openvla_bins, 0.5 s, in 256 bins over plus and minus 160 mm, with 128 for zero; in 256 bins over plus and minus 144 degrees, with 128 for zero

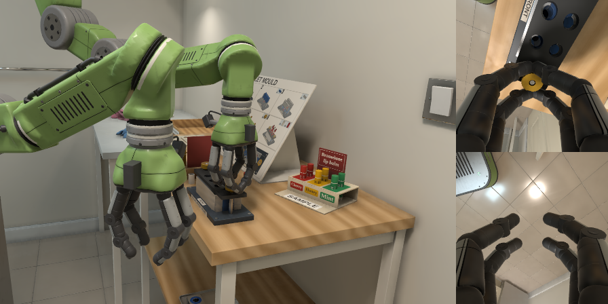R -108 132 533, -4 96 26, 94 12 -31, 28, tips 18 -22 147, 18 22 147, -18 22 147, -18 -22 147. L 8 69 778, -5 96 26, 72 -15 67, 0, tips 19 6 145, 18 -5 146, -18 -2 144, -18 5 145. Base. Camera 346, 4 -96 -26

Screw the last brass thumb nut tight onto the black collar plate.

128 128 128 128 128 128 58 128 128 128 128 128 128 128 128 128 128 128 128 128 128 129 125 181 143 0 128 128 128 128 128 128 128 128 128 128 128 128 128 128 128
